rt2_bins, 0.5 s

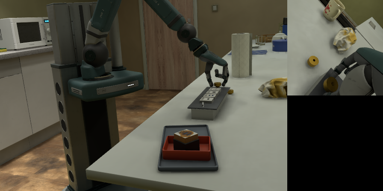R 451 331 59, 0 0 -100, 78 62 0, 18, tips 13 24 124, 19 70 125, 6 45 66. Base. Camera 1216 -565 318, -80 55 -24, 58 81 -8

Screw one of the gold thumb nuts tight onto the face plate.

0 128 128 128 128 128 128 255 128 139 127 129 117 126 128 128 130 128 128 128
